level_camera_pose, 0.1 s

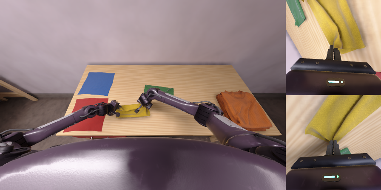R 15 736 355, -1 96 29, -81 -17 56, 2. L -196 734 336, 31 82 48, -49 56 -66, 2. Base. Head 0 58. Camera 1594, 0 85 53, 100 0 0
R504684339499596529419483556002 L451684334531582548451556434002 B500500500 E500500

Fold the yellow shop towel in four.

R504688341500597525418486556000 L451687336533582547453557433005
